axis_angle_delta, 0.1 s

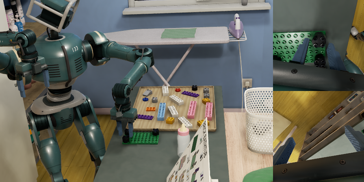R 433 -250 326, 1 0 -100, -35 94 -1, 110. L 530 87 45, 1 0 -100, -81 -59 -1, 40. Base. Camera 1961 -648 945, -80 45 -40, 52 85 -7

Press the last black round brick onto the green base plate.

right position: 0.0 0.0 0.0
left position: -1.4 3.2 2.3; rotation: 0.49 0.62 0.61 0.1; gripper: 4.9
